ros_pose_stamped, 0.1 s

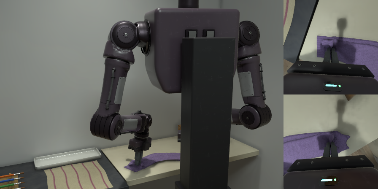R 357 -142 22, 8 -3 -100, -37 -93 0, 3. L 324 128 21, 2 13 -99, 58 -81 -9, 3. Base. Camera -888 384 601, 96 -22 -20, -23 -97 -1
right_pose: {position: {x: 0.3567, y: -0.1418, z: 0.0216}, orientation: {x: 0.982, y: -0.186, z: 0.044, w: 0.008}}
right_gripper: {position: 0.0032}
left_pose: {position: {x: 0.3242, y: 0.1275, z: 0.0211}, orientation: {x: -0.951, y: -0.301, z: -0.029, w: 0.059}}
left_gripper: {position: 0.0033}
base: {forward: 0.0000, left: 0.0000, turn_left: 0.000}

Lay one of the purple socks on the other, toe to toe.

right_pose: {position: {x: 0.3528, y: -0.1459, z: 0.0171}, orientation: {x: 0.982, y: -0.185, z: 0.043, w: 0.008}}
right_gripper: {position: 0.0232}
left_pose: {position: {x: 0.3205, y: 0.1319, z: 0.0166}, orientation: {x: -0.952, y: -0.303, z: -0.040, w: 0.015}}
left_gripper: {position: 0.0233}
base: {forward: 0.0000, left: 0.0001, turn_left: 0.000}
